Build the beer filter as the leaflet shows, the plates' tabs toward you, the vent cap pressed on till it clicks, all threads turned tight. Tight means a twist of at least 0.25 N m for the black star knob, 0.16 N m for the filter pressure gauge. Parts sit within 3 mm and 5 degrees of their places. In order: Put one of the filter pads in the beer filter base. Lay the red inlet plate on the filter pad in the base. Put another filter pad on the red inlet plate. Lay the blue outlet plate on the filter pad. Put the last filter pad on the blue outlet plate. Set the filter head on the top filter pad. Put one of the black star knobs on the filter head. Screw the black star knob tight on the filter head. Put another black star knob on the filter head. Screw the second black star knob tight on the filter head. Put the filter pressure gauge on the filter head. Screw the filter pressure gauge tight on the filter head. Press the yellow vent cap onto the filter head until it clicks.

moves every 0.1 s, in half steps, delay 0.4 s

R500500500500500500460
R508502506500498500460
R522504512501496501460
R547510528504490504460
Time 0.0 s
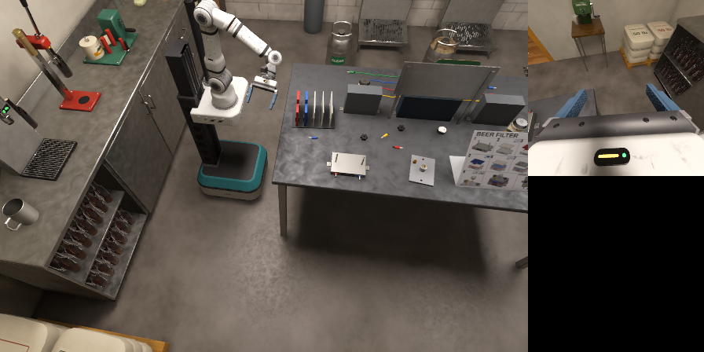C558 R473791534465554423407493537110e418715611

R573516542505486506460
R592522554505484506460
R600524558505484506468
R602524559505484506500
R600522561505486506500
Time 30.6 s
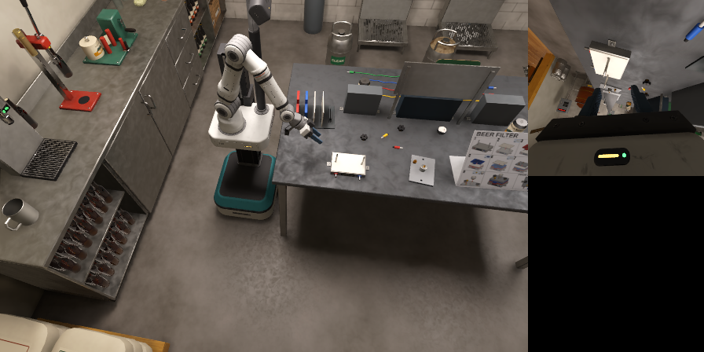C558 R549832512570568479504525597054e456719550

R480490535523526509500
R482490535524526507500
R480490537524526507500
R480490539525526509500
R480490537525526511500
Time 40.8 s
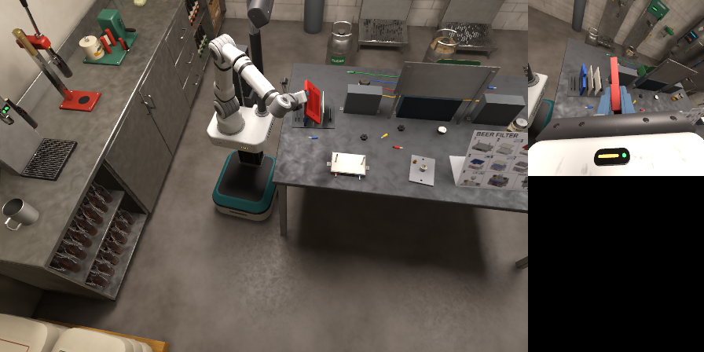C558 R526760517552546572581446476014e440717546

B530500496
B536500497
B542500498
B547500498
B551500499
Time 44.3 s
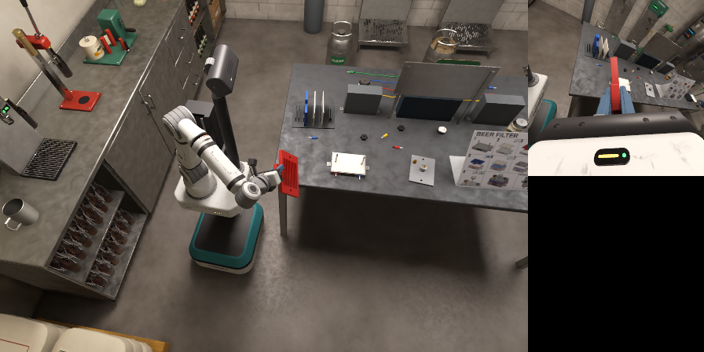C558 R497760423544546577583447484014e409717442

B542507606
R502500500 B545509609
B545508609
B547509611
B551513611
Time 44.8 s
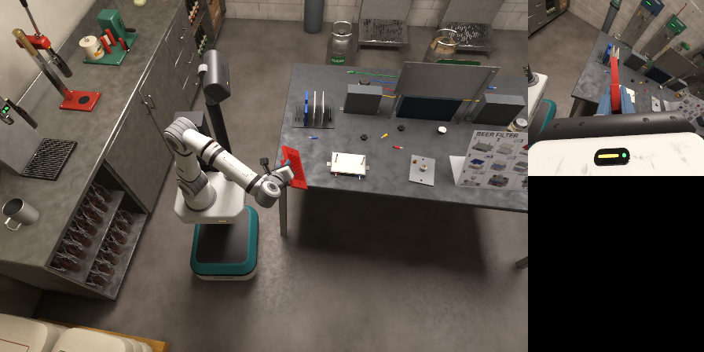C558 R504760430525546585584446504014e414717427

B550511607
B546506601
B550511603
B554515596
B549507584
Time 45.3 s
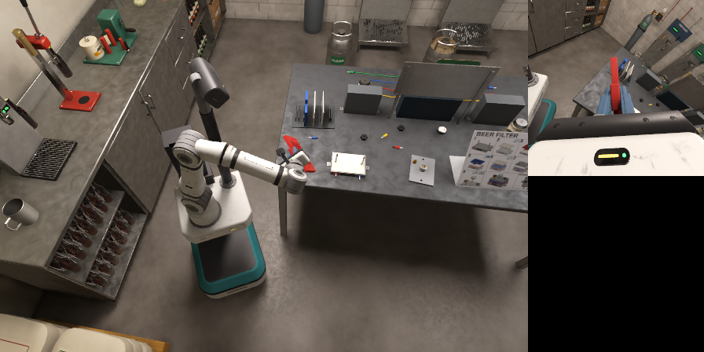C558 R514760442496546589579446531014e427717411

B549507595
B553513594
B551511590
B546504583
B548508592
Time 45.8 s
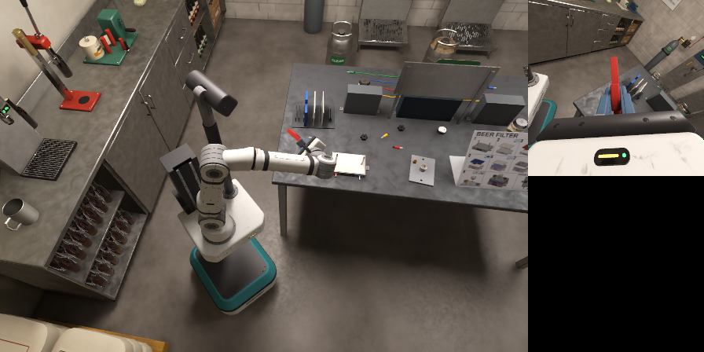C558 R512760457467546583563446555014e445717400

R504500502 B549512587
B544506578
B542505580
B546510577
B543507569
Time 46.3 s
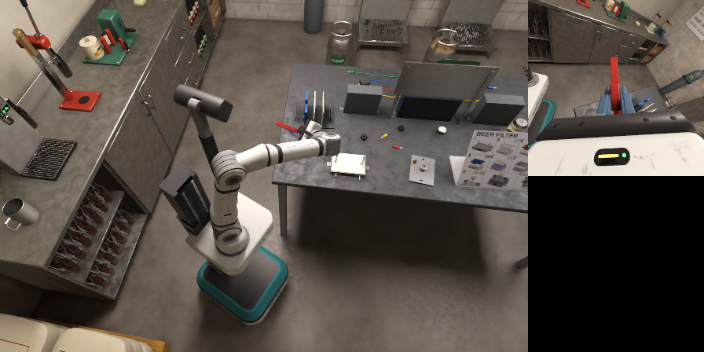C558 R513759472443546568542446573014e466717395

B537501562
B535504568
B532507563
R517508510498500502500 B527504557
B523504553
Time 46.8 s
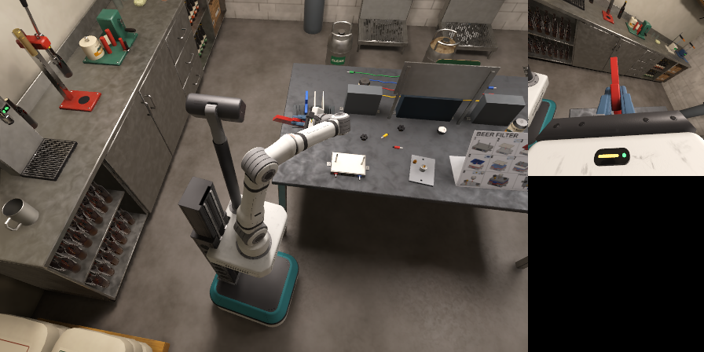C558 R512761481426545550523447581014e484717394

B523507542
B520506535
R504502500 B516505531
B513506527
B509507521
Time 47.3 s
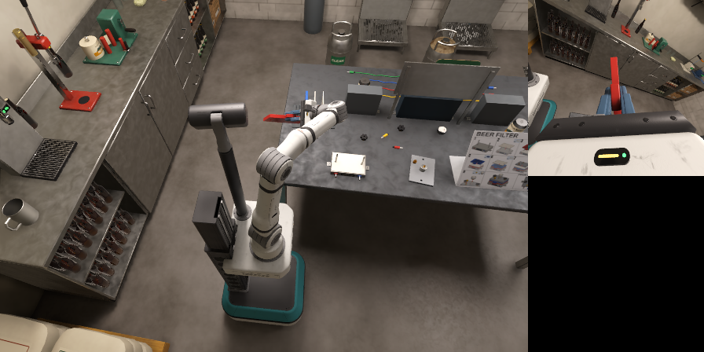C558 R504759486419547535505446584014e496717397

B506507516
R500498496 B504507512
B502507503
B501507486
B500507464
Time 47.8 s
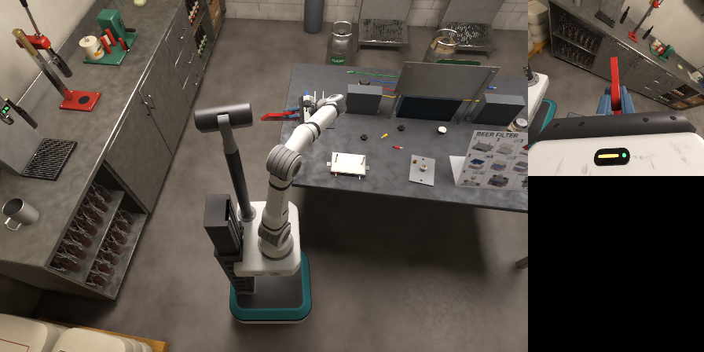C558 R504760490416546528498446584014e501717399

R500498498502502500500 B500507442
R504498498 B500507428
B499508427
B499507437
B500506456
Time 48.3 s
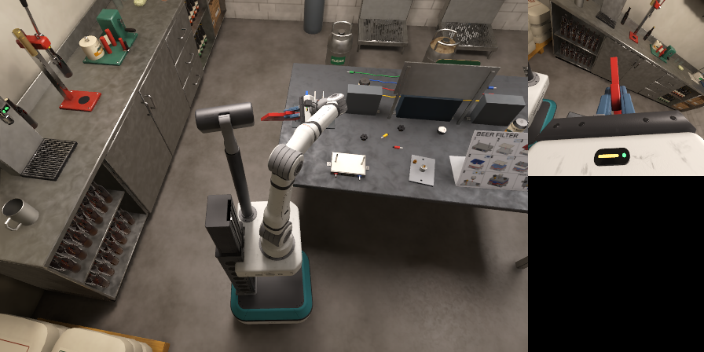C558 R507760489416546529500446584014e502717397

R500498500500500502500
hold
R496500502
hold
hold
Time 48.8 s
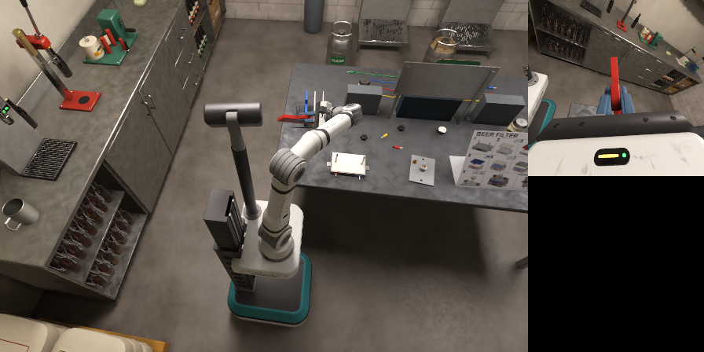C558 R522760483422546542513446583014e503717394

hold
hold
hold
hold
B500500500 E499500
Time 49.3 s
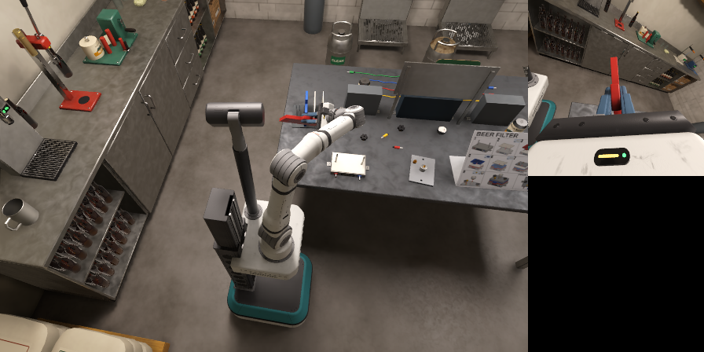C558 R522760483422546543514446583014e504717393

E486499
E459496
E423493
E389490
E365487
E354486
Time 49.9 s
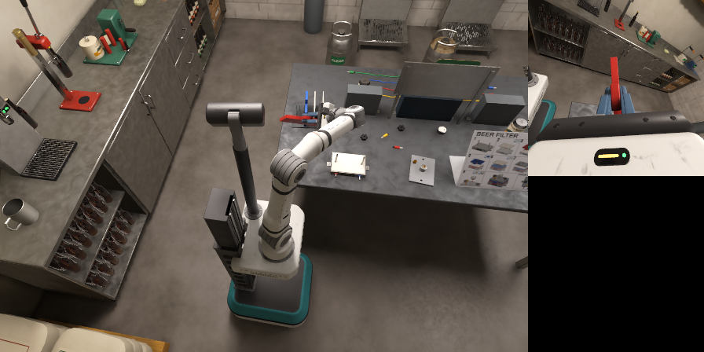C558 R523760482422546543514446583014e504717393

E358486
E376488
E407491
hold
hold
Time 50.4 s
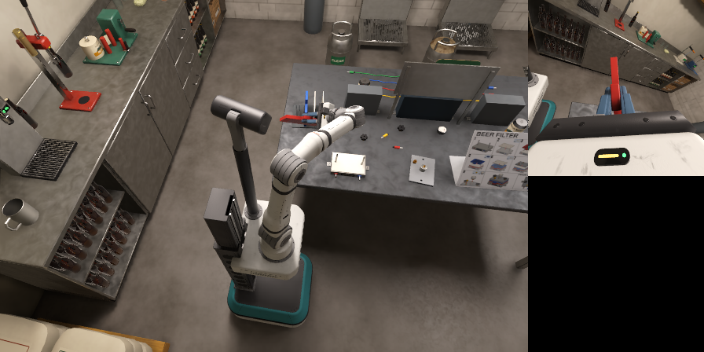C558 R523760483422546543514446583014e504717393

hold
hold
hold
hold
hold
